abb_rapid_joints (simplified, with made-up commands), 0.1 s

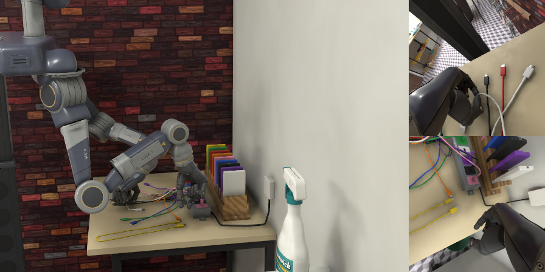R joints 57 23 -54 105 21 -101 -23, 414 -273 103, -28 -26 -92, 84 40 -37, 10, tips 15 29 124, 15 64 125, 7 44 74, -10 40 66, -21 39 59. L joints 14 40 -82 74 -107 99 65, 288 15 4, 0 0 -100, 100 7 0, 0, tips 18 -37 106, 19 -51 108, 7 -45 63, -10 -43 56, -22 -42 51. Torso joints 644. Base. Camera -71 -1752 739, 34 91 -26, 94 -35 -1
T_ROB_R: MoveAbsJ [56.5,23.3,-54.3,105.0,21.3,-100.9,-23.0], v10, fine, tool0;
T_ROB_R: g_MoveTo 9.7;
T_ROB_R: Set_thumb [14.7,29.4,124.3];
T_ROB_R: Set_index [15.1,64.3,125.3];
T_ROB_R: Set_middle [6.6,43.8,74.1];
T_ROB_R: Set_ring [-9.6,40.2,65.8];
T_ROB_R: Set_little [-20.9,39.1,59.3];
T_ROB_L: MoveAbsJ [13.9,40.3,-82.3,74.3,-106.5,99.2,64.7], v10, fine, tool0;
T_ROB_L: g_MoveTo 0.0;
T_ROB_L: Set_thumb [17.7,-37.5,106.4];
T_ROB_L: Set_index [19.1,-51.3,108.2];
T_ROB_L: Set_middle [6.8,-45.3,62.7];
T_ROB_L: Set_ring [-9.9,-42.7,55.9];
T_ROB_L: Set_little [-21.9,-41.7,51.0];
Set_torso [643.6];
Set_base [0.0,0.0,0.0];

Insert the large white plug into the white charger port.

T_ROB_R: g_MoveTo 10.1;
T_ROB_R: Set_thumb [14.5,29.5,124.8];
T_ROB_R: Set_index [14.8,64.9,125.3];
T_ROB_R: Set_middle [6.5,43.7,74.1];
T_ROB_R: Set_ring [-9.7,40.2,65.5];
T_ROB_R: Set_little [-20.6,39.2,59.3];
T_ROB_L: MoveAbsJ [13.9,40.4,-82.3,74.2,-106.5,99.2,64.8], v10, fine, tool0;
T_ROB_L: g_MoveTo 3.5;
T_ROB_L: Set_thumb [17.7,-29.4,106.4];
T_ROB_L: Set_index [18.1,-63.3,108.2];
T_ROB_L: Set_middle [5.8,-44.3,68.7];
T_ROB_L: Set_ring [-9.9,-40.7,63.9];
T_ROB_L: Set_little [-20.9,-38.7,56.0];
Set_base [0.0,0.1,0.0];
